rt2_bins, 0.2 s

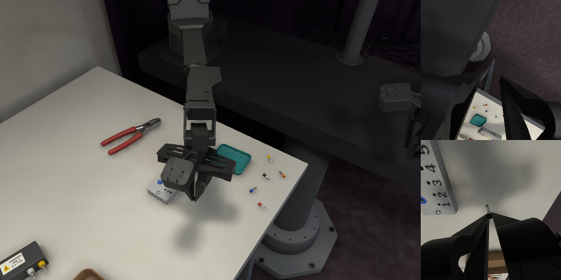R 547 -77 862, 25 7 -96, -27 96 0, 5. L 247 245 940, -5 -14 -99, 94 33 -9, 27. Camera 846 181 1433, -57 -41 -71, -58 82 -1

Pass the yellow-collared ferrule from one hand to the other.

0 102 148 129 127 129 130 255 128 128 128 128 128 128 151
